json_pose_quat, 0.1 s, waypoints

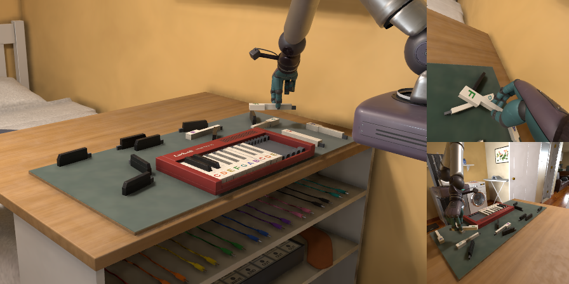R 581 -176 93, -1 -1 -100, 69 -72 0, 8, tips 15 36 124, 24 58 126, 6 59 125, -10 42 56, -22 42 51. Base. Camera -355 1107 496, 65 -69 -32, -72 -69 3
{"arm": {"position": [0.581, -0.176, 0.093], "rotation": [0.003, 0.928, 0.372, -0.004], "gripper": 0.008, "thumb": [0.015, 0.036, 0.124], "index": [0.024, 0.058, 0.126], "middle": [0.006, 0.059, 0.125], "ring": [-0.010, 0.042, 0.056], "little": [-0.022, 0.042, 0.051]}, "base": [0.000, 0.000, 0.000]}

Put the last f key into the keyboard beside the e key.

{"arm": {"position": [0.555, -0.125, 0.093], "rotation": [0.000, 0.816, 0.579, -0.003], "gripper": 0.000, "thumb": [0.016, 0.049, 0.120], "index": [0.023, 0.051, 0.123], "middle": [0.006, 0.053, 0.123], "ring": [-0.009, 0.041, 0.057]}, "base": [0.000, 0.001, 0.000]}
